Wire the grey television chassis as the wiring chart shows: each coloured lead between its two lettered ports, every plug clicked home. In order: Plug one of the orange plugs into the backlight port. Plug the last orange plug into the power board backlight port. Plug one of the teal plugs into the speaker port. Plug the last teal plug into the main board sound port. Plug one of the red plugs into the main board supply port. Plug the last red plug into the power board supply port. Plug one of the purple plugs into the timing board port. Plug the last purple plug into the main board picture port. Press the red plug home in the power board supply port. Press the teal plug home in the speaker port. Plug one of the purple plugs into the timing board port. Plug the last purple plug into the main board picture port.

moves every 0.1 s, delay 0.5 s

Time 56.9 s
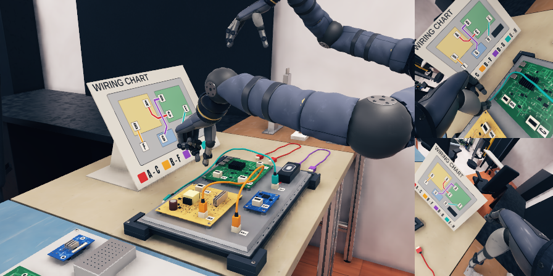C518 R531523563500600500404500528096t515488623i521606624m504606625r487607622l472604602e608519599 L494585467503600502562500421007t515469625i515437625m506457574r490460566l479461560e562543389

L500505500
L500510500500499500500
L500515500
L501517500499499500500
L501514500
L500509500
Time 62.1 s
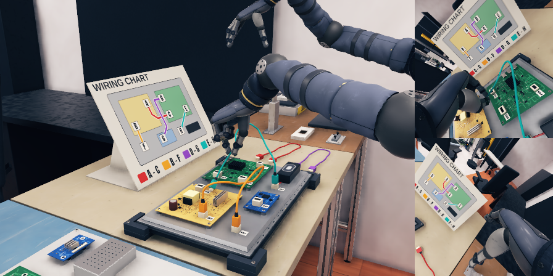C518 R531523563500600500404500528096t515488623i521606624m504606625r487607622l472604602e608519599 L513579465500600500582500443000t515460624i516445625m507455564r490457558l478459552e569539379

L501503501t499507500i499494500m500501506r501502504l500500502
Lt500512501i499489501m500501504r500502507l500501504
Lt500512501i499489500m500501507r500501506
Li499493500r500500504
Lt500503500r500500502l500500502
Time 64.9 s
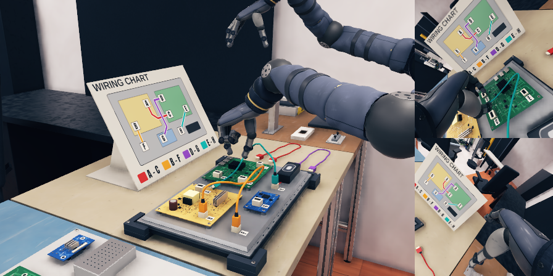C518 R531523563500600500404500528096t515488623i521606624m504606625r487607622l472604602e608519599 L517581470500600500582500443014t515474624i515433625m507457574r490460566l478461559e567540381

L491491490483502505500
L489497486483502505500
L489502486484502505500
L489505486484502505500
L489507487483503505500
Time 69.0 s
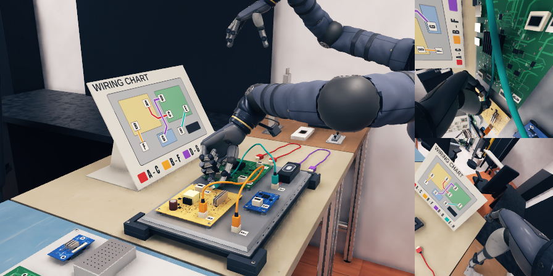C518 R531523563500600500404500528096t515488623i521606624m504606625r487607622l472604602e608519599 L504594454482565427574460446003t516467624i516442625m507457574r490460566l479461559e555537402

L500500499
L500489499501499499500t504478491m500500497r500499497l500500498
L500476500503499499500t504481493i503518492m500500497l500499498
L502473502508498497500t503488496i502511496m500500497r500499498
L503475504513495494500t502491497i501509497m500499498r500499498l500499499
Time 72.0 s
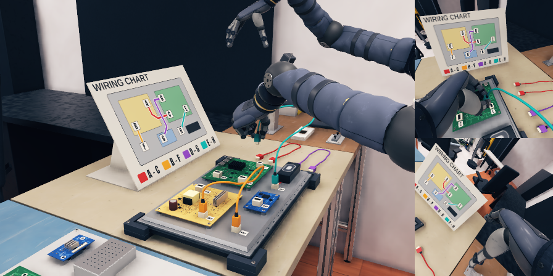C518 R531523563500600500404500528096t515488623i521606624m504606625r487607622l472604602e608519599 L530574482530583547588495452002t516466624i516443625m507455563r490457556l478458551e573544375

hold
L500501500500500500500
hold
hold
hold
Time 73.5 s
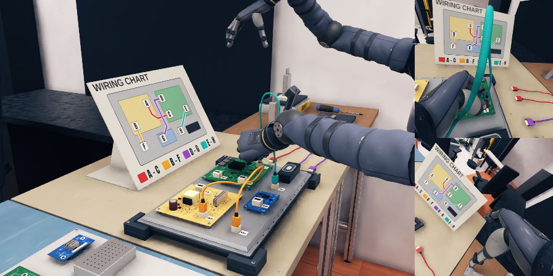C518 R531523563500600500404500528096t515488623i521606624m504606625r487607622l472604602e608519599 L532587483527570566592501462002t516466624i516442625m507455563r490457556l478458551e579551371

L500505500
L501506500t500488496i502512495
L501507500t500485495i502514494
L500507500t500483494i502516494
L500507500t500481493i503518493
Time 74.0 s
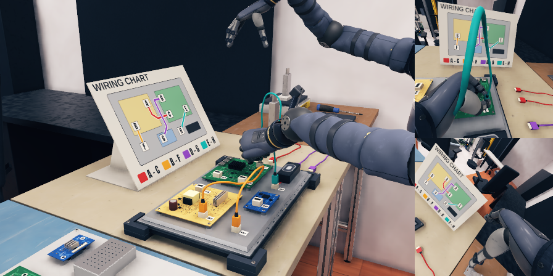C518 R531523563500600500404500528096t515488623i521606624m504606625r487607622l472604602e608519599 L533588484521573566594503467002t516466624i516442625m507455563r490457556l478458551e579551371

Lt500478492i504520492
Lt500478491i504521490
hold
hold
L501507500500502500500
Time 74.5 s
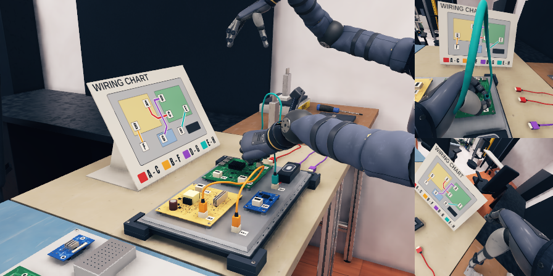C518 R531523563500600500404500528096t515488623i521606624m504606625r487607622l472604602e608519599 L533588484521572566594503467001t517466624i516443625m507455563r490457556l478458551e579552371

L500508500500504501500
L500509499500503501500
L500510499500502501500
L501512500t498479492
L501514500499501499500
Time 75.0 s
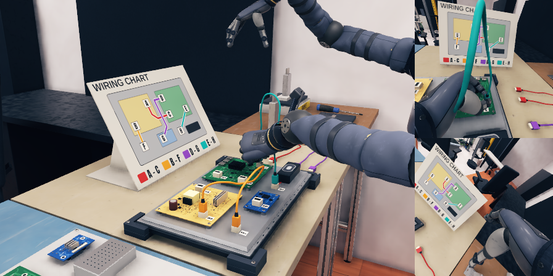C518 R531523563500600500404500528096t515488623i521606624m504606625r487607622l472604602e608519599 L533588484521572566594503467001t517465624i516443624m507455563r490457556l478458551e579552371

L501515500
L501516500t499479492i504522491e498499501
L501516500
hold
L500509500
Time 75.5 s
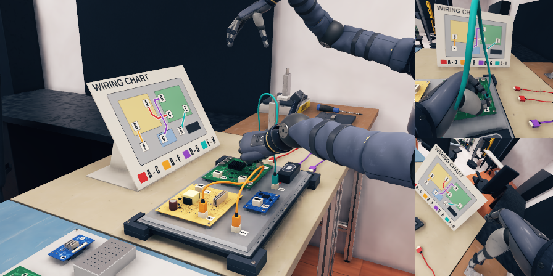C518 R531523563500600500404500528096t515488623i521606624m504606625r487607622l472604602e608519599 L532589484522572566592507462000t518464623i516442625m507455563r490457556l478458551e580552370

L500505500
L500502501
L500501501
L501503500
L501505500t500478491
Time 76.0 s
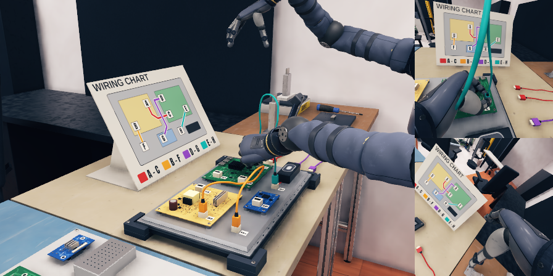C518 R532523563500600500404500528096t515488623i521606624m504606625r487607622l472604602e608519599 L533590484522571566592507462000t519464623i517442625m507455563r490457556l478458551e579551370

hold
hold
L500505501
L500501500500500500500
hold
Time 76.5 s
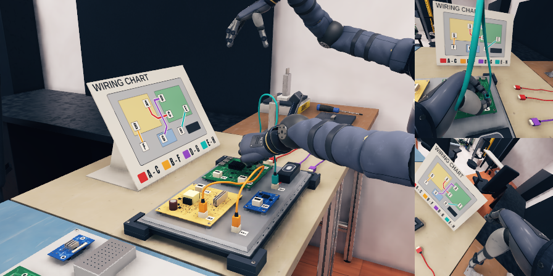C518 R531523563500600500404500528096t515488623i521606624m504606625r487607622l472604602e608519599 L533590484523572566592505462001t518464624i517442625m507455563r490457556l478458551e579551370

hold
hold
L500501500
hold
hold
hold
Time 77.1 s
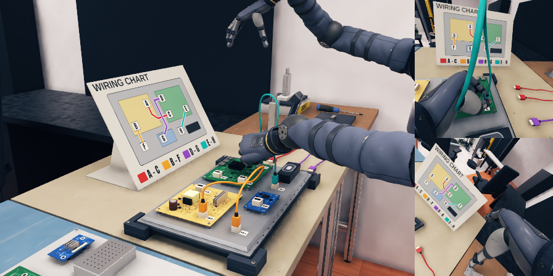C518 R531523563500600500404500528096t515488623i521606624m504606625r487607622l472604602e608519599 L533590484523572566592506462000t518464624i517442625m507455563r490457556l478458551e579551370

Lt501479492i503521491
L500502500t500490497i501510497
L500504501t499500500i499500500
L500505501499500500500t499501500i498498500
Lt499502500i499497500
Lt500503500i500497500
Lt499506500i499494500m500501503r500502502l500501502
Lt498506500m500501504r500501504l501502503
Lt498504500m500503506r501503505l501502505
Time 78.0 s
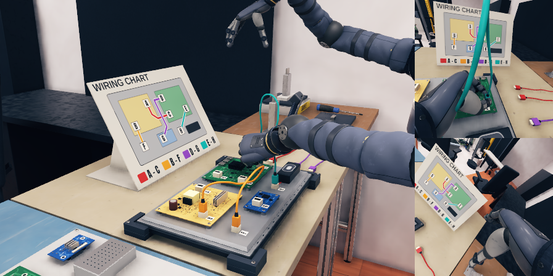C518 R531523563500600500404500528096t515488623i521606624m504606625r487607622l472604602e608519599 L533590483523572566592506462002t518465624i517442626m507455563r490457556l478458551e579551370

Li499498500m499500506r500501506l500501503
Lm499500505l500500502
Lm500499504r500499503l500500502
Lt499500500r500500502
Lm500500502r500500502l501500502
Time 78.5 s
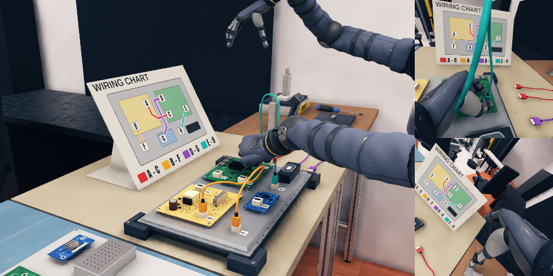C518 R531523563500600500404500528096t515488623i521606624m504606625r487607622l472604602e608519599 L533591484523573565592505462011t517472624i516435626m507456565r490459558l478460553e579551371

Lm500500502
Ll500500502
L501500500m500499501l500500501
L494496497
L482489492
L471480487497501501500
L466472486492502503500
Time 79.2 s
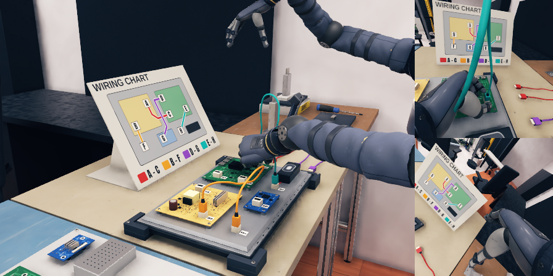C518 R531523563500600500404500528096t515488623i521606624m504606625r487607622l472604602e608519599 L533591484523573565592505462013t515473624i515432626m506457574r490460566l479461558e579551371

L470463491487503505500
L479455498484503506500
L491451505483503507500
L500450511483503508500e478472523
L507453519483504509500e478469527
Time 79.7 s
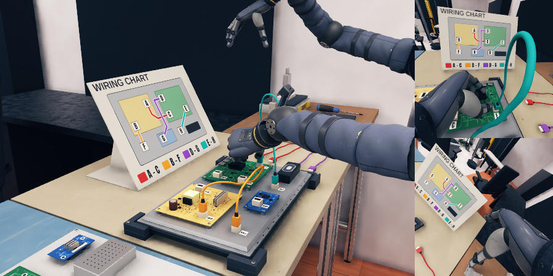C518 R531523563500600500404500528096t515488623i521606624m504606625r487607622l472604602e608519599 L524584479522575562592505461014t515473624i515433626m506456574r490460566l478461559e578549371

L512456526483504509500e476467535
L516467534483503508500e476467542
L520480543483503508500
L524493548483504509500
L525500549484504510500
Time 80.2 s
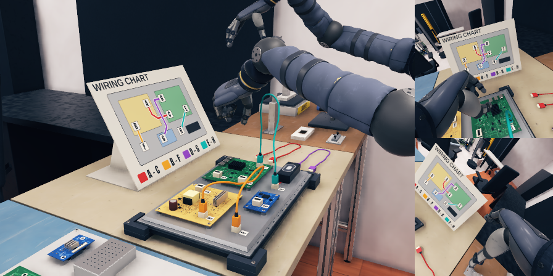C518 R531523563500600500404500528096t515488623i521606624m504606625r487607622l472604602e608519599 L517560480515592537589504454014t515473624i515433626m506456574r490460566l478461559e568539380

L524505548484504510500
L524510547484504509500e494477563
L523520543484504510500
L520532536485503510500
L515542527485503510500
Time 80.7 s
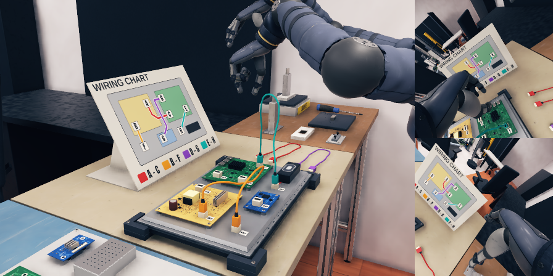C518 R531523563500600500404500528096t515488623i521606624m504606625r487607622l472604602e608519599 L526547500501600505585502447014t515473624i515433626m506456574r490460566l478461559e556523403

L510549519485504511500
L508552514485504511500e504511539
L508552512486504511500e507512541
L508553512486504512500e509515541
L507553512486504512500e509531540
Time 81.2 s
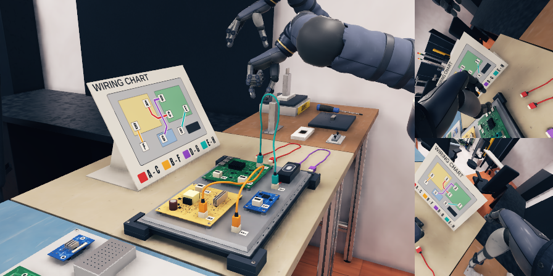C518 R531523563500600500404500528096t515488623i521606624m504606625r487607622l472604602e608519599 L537558522482595476581501441014t515473624i515433626m506456574r490460566l478461559e553514436

L506545510488503509500e507539530
L505534506493502506500e505535518
L503520502497501503500e502522507
L501509500499501501500
L500502500
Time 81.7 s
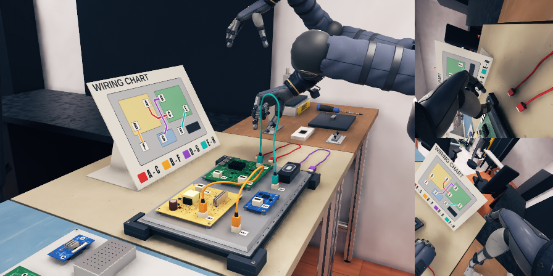C518 R531523563500600500404500528096t515488623i521606624m504606625r487607622l472604602e608519599 L541585528461579453576500436014t515473624i515433626m506456574r490460566l478461559e555522459

hold
hold
L499504499
L498509497e498508495
L498514497e498517494
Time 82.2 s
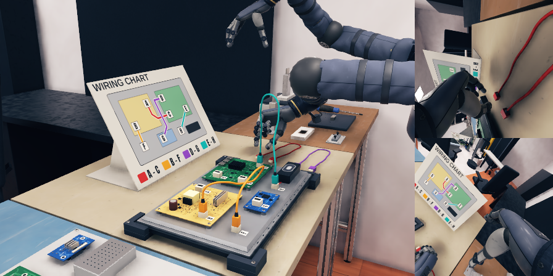C518 R531523563500600500404500528096t515488623i521606624m504606625r487607622l472604602e608519599 L542597531453571447575499433014t515473624i515433626m506456574r490460566l478461559e558537468

L498517497501500500500e499522495
L499516498e499521493
L499512499e500515496
L500508500e500508497
hold
Li500501500
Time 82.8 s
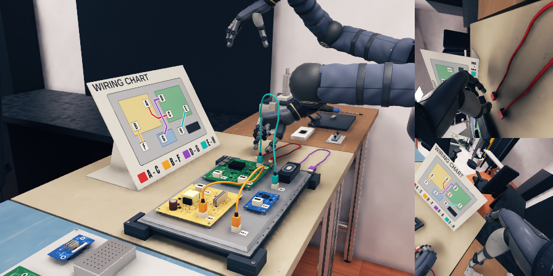C518 R531523563500600500404500528096t515488623i521606624m504606625r487607622l472604602e608519599 L541600530454571447575499433014t515473624i515433626m506456574r490460566l478461559e557541466

Li501503500
Lt501496501i501507500
Lt501496500
Lt500495500i501508499
Lt500494500i501508500
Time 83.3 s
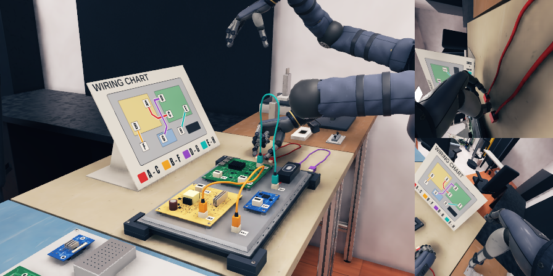C518 R531523563500600500404500528096t515488623i521606624m504606625r487607622l472604602e608519599 L541605529453571448575500433014t514473624i515432626m507456574r490460566l478461559e557548465

Li501507500
Lt501499500i501504499
L500503499t501490496i502512495m500500498r500500499l501500499
Lt502481493i504521491m500500497r500500497l501500497
Lt503476490i505525489m500500497
Lm500500497r500500497l501500497
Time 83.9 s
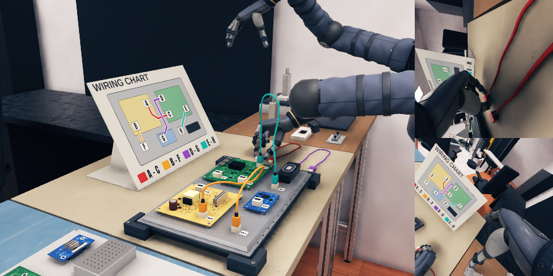C518 R531523563500600500404500528096t515488623i521606624m504606625r487607622l472604602e608519599 L541605530453571448575500433006t515468625i515438626m506456574r490460566l478461559e557548465

Li505525489m500500497r500500497
Lm500500497l500500498
Lm500500497r500500497l500500498
hold
Lm500500497r500499497l500499498
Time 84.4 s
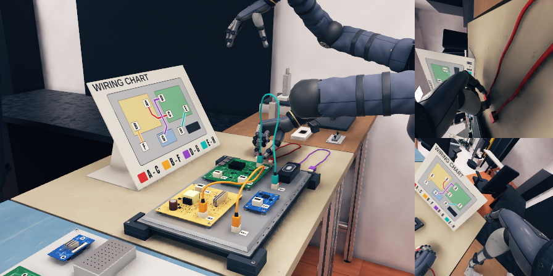C518 R531523563500600500404500528096t515488623i521606624m504606625r487607622l472604602e608519599 L541605530453571448575500433003t515466624i516440626m507456572r490460563l479461557e557548465

L500494499e498500495
L500480498501500499500m500500497r500499498l500499498e496498491
L496466496505499496500t502481493i504522491m500500497r500499498e492486485
L492459492510498491500t501488497i502515495l500499499e488479474
L489458489513497489500t501489497i502514496m500499498r499499499e488480469
L487459487514497488500r499498499e490483467
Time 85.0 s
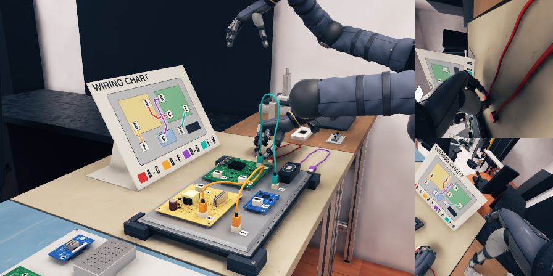C518 R531523563500600500404500528096t515488623i521606624m504606625r487607622l472604602e608519599 L541605530453571448575500433003t515466624i516440626m507456566r490459558l479460553e557548465

L485462484514497488500t502485495i503515494e491487462
L482465480514497488500t501488497i502512496e493491460
L479471474515498489500e495496454
L477477469515498489500
L476484465515497489500t502487496i502513495
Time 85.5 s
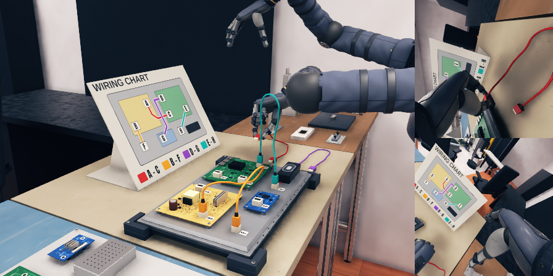C518 R531523563500600500404500528096t515488623i521606624m504606625r487607622l472604602e608519599 L538585526465584459577500436005t515468624i516441626m507455562r490458556l478459551e553542454

L475487463515497489500t502489497i502512496e505512453
L476492462515497489500
L476494461515497490500
L478495459515497490500
L482497458515498490500
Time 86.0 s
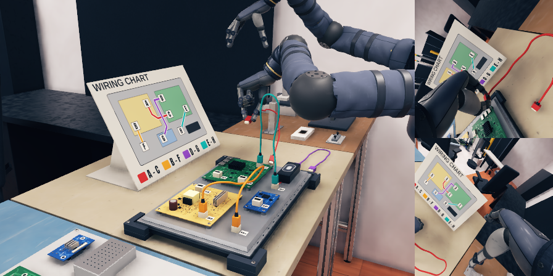C518 R531523563500600500404500528096t515488623i521606624m504606625r487607622l472604602e608519599 L528569514486598483579501439005t515467624i516441626m507455562r490457556l478458551e550539430

L488501456515498490500
L495504455515497490500
L502507455516497490500
L508511457516497490500
L510517459516498490500t501486495i502514495
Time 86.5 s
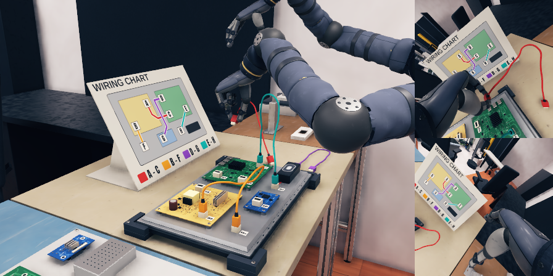C518 R531523563500600500404500528096t515488623i521606624m504606625r487607622l472604602e608519599 L516565494506599511583502444005t515468625i516441626m507455562r490457556l478458551e555547405

L509523462516498491500t501483494i503516494
L506531470516498491500t501481493i503519493e534502470
L503539480516497491500t502479492i504521491
L500538489512497493500t501487496i502514495
L499531494507499496500t501490497i501512496
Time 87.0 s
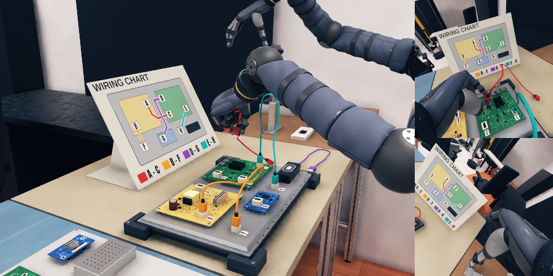C518 R531523563500600500404500528096t515488623i521606624m504606625r487607622l472604602e608519599 L517568471522589540586502449005t515468625i516441626m507455562r490457556l478458551e570553380

L499519498t503487496i500514495
L501509500t503489497i501512496
hold
hold
hold
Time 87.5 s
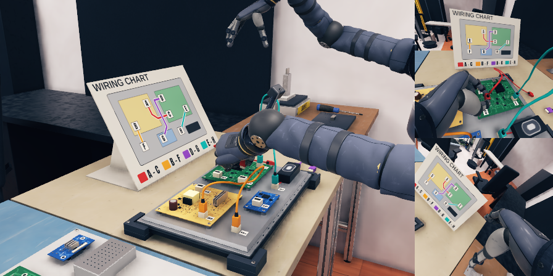C518 R531523563500600500404500528096t515488623i521606624m504606625r487607622l472604602e608519599 L519584460531572562588503453004t514467624i517441626m507455562r490457556l478458551e586557367

hold
hold
L499501500502501498500
L498502501504501497500
L498504501503501498500
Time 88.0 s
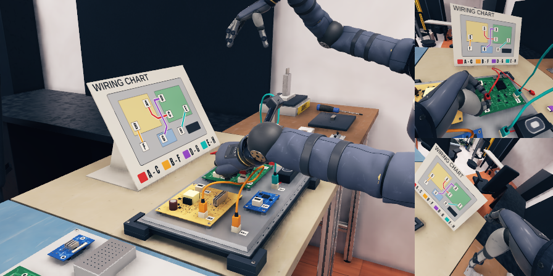C518 R531523563500600500404500528096t515488623i521606624m504606625r487607622l472604602e608519599 L519587459531571563588503453005t516468624i516441626m507455562r490457556l478458551e587558367

L499505500
hold
L501503500
L501504500
L501505500
L500506500t500486495i502514495
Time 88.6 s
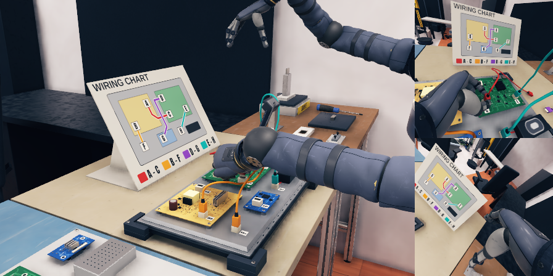C518 R531523563500600500404500528096t515488623i521606624m504606625r487607622l472604602e608519599 L518588460534568565588502452005t516468624i516441626m507455562r490457556l478458551e586560368

L500507500t500483494i503516494
L501507501t499481494i503519493
L501506501t500480493i504521492
Lt500478492i504523490
Lt500476491i504524489
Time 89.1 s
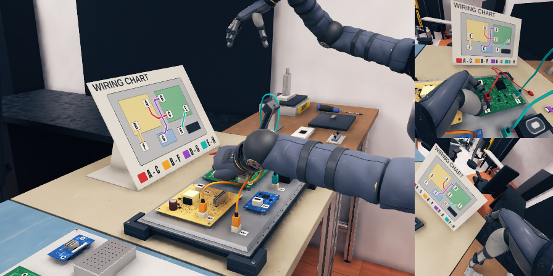C518 R531523563500600500404500528096t515488623i521606624m504606625r487607622l472604602e608519599 L518589459534567565588502452005t517467624i516441626m507455562r490457556l478458551e587560368

Li501524489
hold
hold
hold
L501507500499500499500
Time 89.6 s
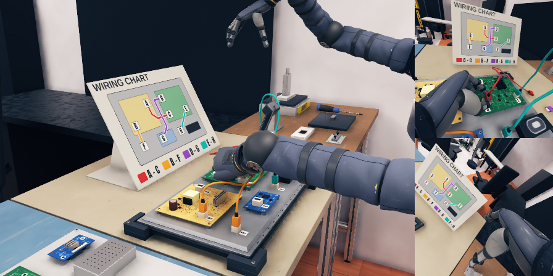C518 R531523563500600500404500528096t515488623i521606624m504606625r487607622l472604602e608519599 L519589459534567565588502452004t517467624i521441626m507455562r490457556l478458551e587561368

L501508501498499499500
L501509501
L501510501499499499500
L501512501
L501514501
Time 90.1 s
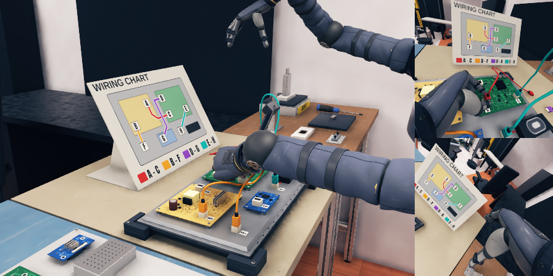C518 R531523563500600500404500528096t515488623i521606624m504606625r487607622l472604602e608519599 L518589459534567566588502452004t516467624i516441625m507455562r490457556l478458551e587561368

L501516501499500499500
L501517501
hold
hold
L501510501
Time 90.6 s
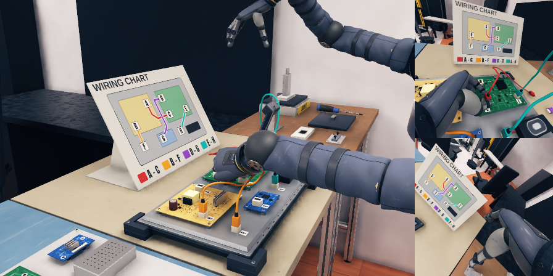C518 R532523563500600500404500528096t515488623i521606624m504606625r487607622l472604602e608519599 L518590460533568566589501454004t517467624i516442625m507455562r490457556l478458551e587561368

L501506501
L501503501
L501501501
L500503501t502476491
L500505501
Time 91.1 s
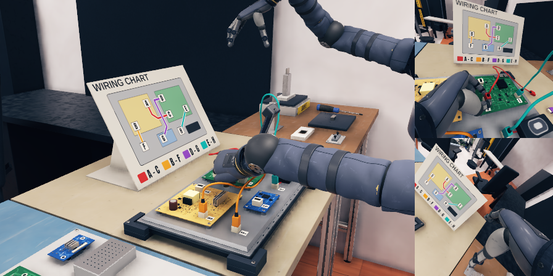C518 R532523563500600500404500528096t515488623i521606624m504606625r487607622l472604602e608519599 L518591460533567566589501454004t517467624i516442625m507455562r490457556l478458551e587561368

hold
hold
hold
Rm500499500
Ri498500500m500485500r500492501l500499501
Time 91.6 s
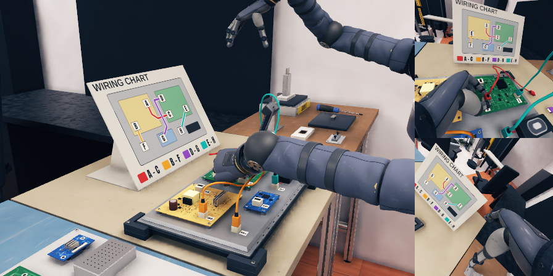C518 R531523563500600500404500528096t515488623i521606624m504606625r487607622l472604602e608519599 L518590460534568565589500454004t516467624i516442625m507455562r490457556l478458551e587561368

Ri496500500m500453485r500462496l502480507
Ri495500500m501445465r502438471l505448498
Rm502460454r502448450l507438471
Ri498500500m502484465r503476452l505461452
Rl502488464
Rl500501484
Rr500500498
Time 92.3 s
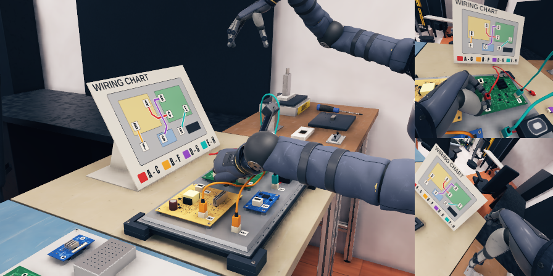C518 R531523563500600500404500528092t515488623i519605624m504584623r487592623l472598605e608519599 L518590460534568565589500454004t516467624i516442625m507455562r490457556l478458551e587561368

Rl500501497 L500501500500500500500
hold
hold
hold
L500501500t503476491
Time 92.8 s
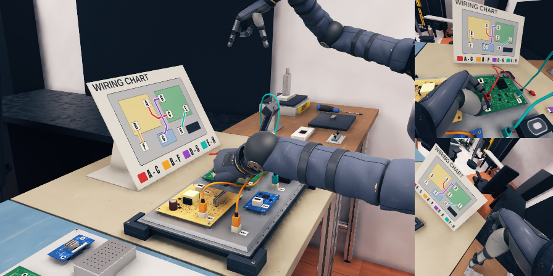C518 R531523563500600500404500528072t515488623i515605624m506544575r490540567l479539563e608519599 L518590460534568565589500454004t516467624i516442625m507455562r490457556l478458551e587561368

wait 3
R504512493502502500500t500505501i500496501 L500503500t503482494i503517494
R508524486504504499500t500512501i500489501 L501505501t501495499i501505499
R511533480505505498500t500513501i500488501e498503499 Lt500501500i500499500
R512537477506506498500t500513500i500487500e499497498 Lt500502500i500498500
R513540476506507497500t500512500i500487500e498490495 Lt499503500i499497500
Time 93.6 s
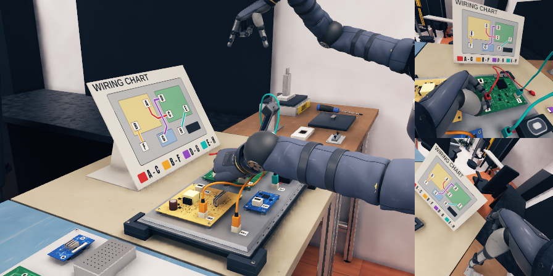C518 R531523563500600500404500528072t515488623i515606624m506544574r490540567l478540560e608519599 L518590460534568565589500454004t516467624i516442625m507455562r490457556l478458551e587561368

R514540476506507497500t500513500i500487500e495487491 Lt499504500i499496500m500500501r500500501
R514539475506507497500t500513500i500487500e493484488 Lt499507500i499492500m500500502r500501502l500501501
R514539475506507497500t500511500i500488500e490485484 L499499499t499504500m500501505r500502506l501502505
R514539476506507497500t500509500i500495500e488484480 L497490494m499502508r500501504l500501504
R513540476506507496500t500502500i500496500e486483475 L494478490m500501504r500501506l500501503
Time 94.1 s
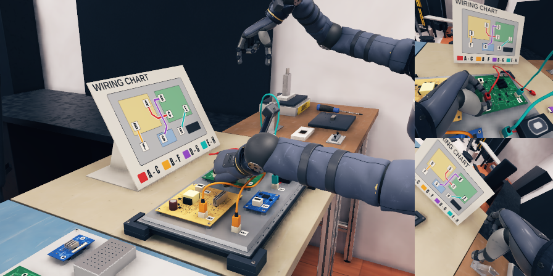C518 R536538554503600509407499536047t515504624i515589625m506544574r490540567l478540560e608520599 L519591460534568565589500454008t517470625i516439626m507455562r490457556l478458551e587561368

R513540475506506496500t500502500e483485470 L493467487m500500502r500501505l501502503
R513540475506506496500i500497500e481493469 L491462486m500500502r500502504l501501503
R513539476505507496500t501513497i501488497m500500498r500500498l501500498e478509470 L483468479r500500502
R511540476505507496500t500504499i500496499m499500500r500500499l501500500 L475479472m500500502r500500501l500500501
R506540474506507496500t501512497i501489497m500500498r500500498l500500498 L470488469m500500502l500500501
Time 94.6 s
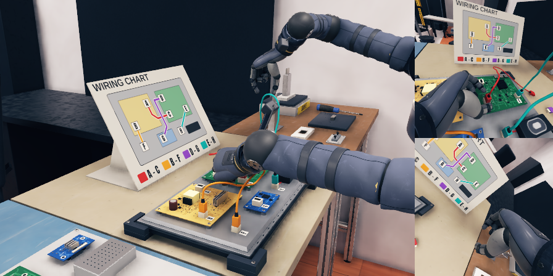C518 R544559542510598519413499549022t515521624i515573625m506544574r490540567l478540560e603513592 L518588458534568565589500454017t515476625i515431626m506457569r490458561l478460555e587560367

R501539472505507496500t499495502i499506502m500500501r500500501l500499501 L468492467m500500502
R492536470504505497500t499494502 L468493466m500500502l501499501
R484531470503503498500e484529461 L469493466m500500502
R484523476501502499500e489529471 L468493467499500500500
R488516485e494524483 L469493468
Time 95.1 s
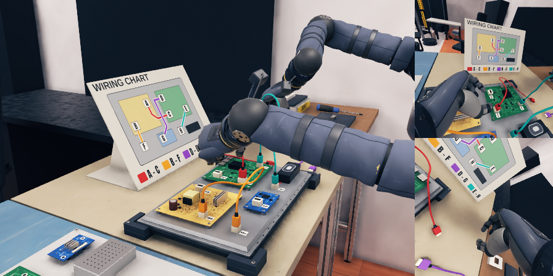C518 R551580529520594528419500559010t516529623i516564624m506544573r490540565l479540559e592514575 L509572447534568565589500454017t515476625i515430626m507457571r490460566l478462558e584556368

R494508493e498513494 L476495475
L485497484
L493499492
L498500497
hold
